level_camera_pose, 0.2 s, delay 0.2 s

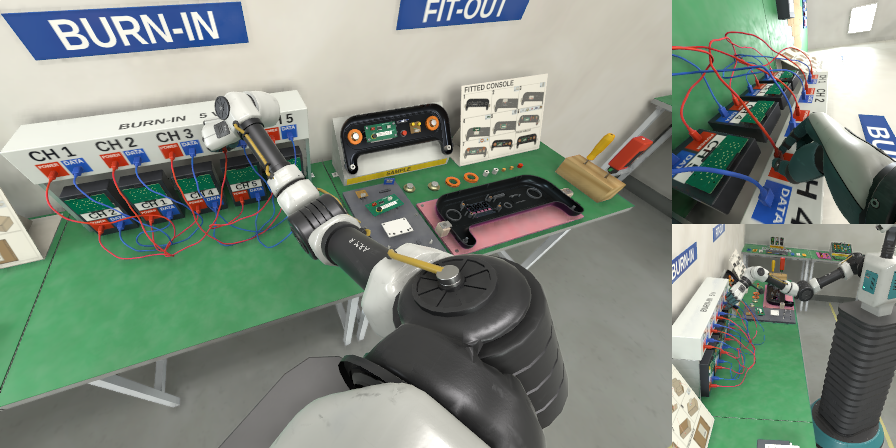R -311 447 657, -27 72 64, -92 0 -39, 2, tips 17 35 124, 16 57 125, 6 45 63, -10 43 57, -22 41 51. Base. Head -49 49. Camera 688, 1 76 65, 100 -2 0
R422612414473572564408500461002t500500500i500500500m500500500r500500500l500500500 B500500500 E500500

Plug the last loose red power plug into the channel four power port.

R422612415472572564409500459000t499512496i502487495r500500499
